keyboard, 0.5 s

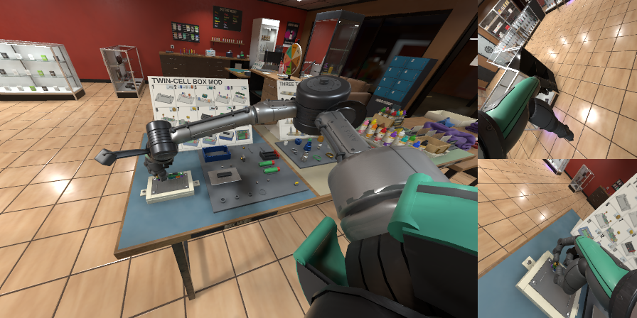R -220 364 375, -3 100 4, -56 -6 83, 0, tips 11 37 106, 25 53 107, 7 44 73, -10 41 65, -22 40 59. L -543 101 -4, 0 100 0, 95 0 -31, 96, tips 15 12 123, 21 -106 124, 4 -106 125, -13 -107 122, -28 -104 102. Base. Head -40 30. Camera 398, 5 59 81, 100 -9 0

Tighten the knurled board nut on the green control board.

R> thumb 3 -1 0 index -2 2 0
